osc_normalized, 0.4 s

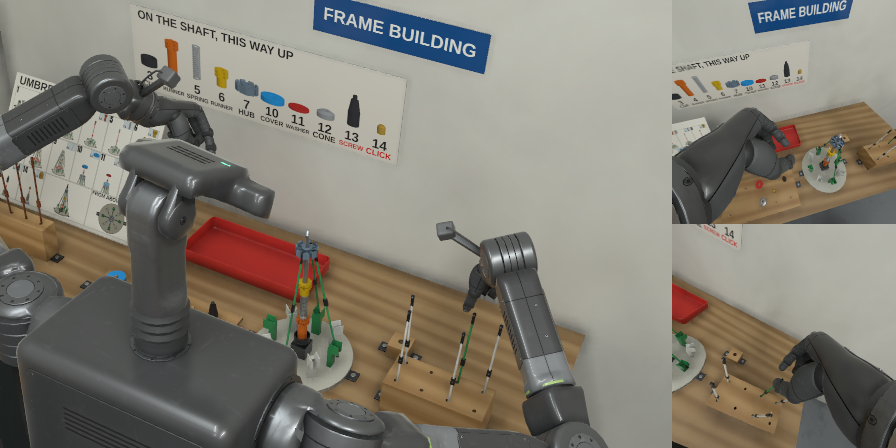R 556 -230 280, -1 24 -97, 100 0 -1, 5, tips 15 32 124, 16 62 126, 6 43 74, -10 40 66, -22 39 59. L 490 251 441, 4 -50 -86, -100 -8 0, 5, tips 15 -32 124, 16 -61 126, 6 -43 74, -10 -40 66, -21 -39 59. Base. Camera -572 -457 1247, 74 32 -59, 44 -90 6

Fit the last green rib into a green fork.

[0.008, -0.112, -0.064, -0.012, 0.004, 0.010, 0.90, 0.000, 0.000, 0.000, 0.000, 0.000, 0.000, 0.000, 0.000, 0.000, 0.000, 0.000, 0.000, 0.000, 0.000, 0.000, 0.000, -0.002, 0.001, 0.000, 0.000, 0.000, 0.89, 0.000, 0.000, 0.000, 0.000, 0.000, 0.000, 0.000, 0.000, 0.000, 0.000, 0.000, 0.000, 0.000, 0.000, 0.000, 0.000, 0.000, 0.000]
